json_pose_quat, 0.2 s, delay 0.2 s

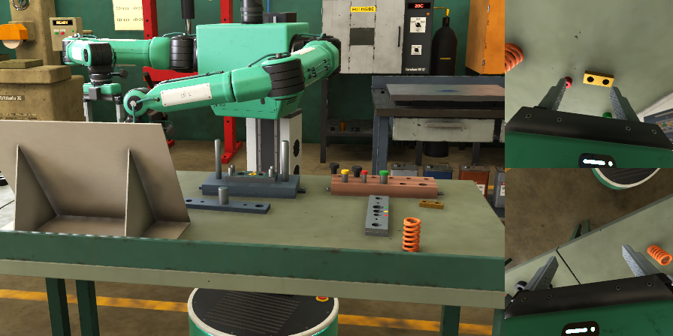R 405 -350 145, 1 0 -100, 0 100 0, 110. L 617 -104 48, 11 -16 -98, 83 56 0, 74. Base. Camera 1781 804 474, -87 -41 -27, -42 91 -2
{"right": {"position": [0.405, -0.350, 0.145], "rotation": [0.003, 0.000, 1.000, 0.000], "gripper": 0.110}, "left": {"position": [0.617, -0.104, 0.048], "rotation": [0.086, 0.467, 0.879, -0.044], "gripper": 0.074}, "base": [0.000, 0.000, 0.000]}

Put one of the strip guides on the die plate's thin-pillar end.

{"right": {"position": [0.406, -0.350, 0.145]}, "left": {"position": [0.631, -0.094, 0.041], "rotation": [0.086, 0.466, 0.879, -0.044]}}
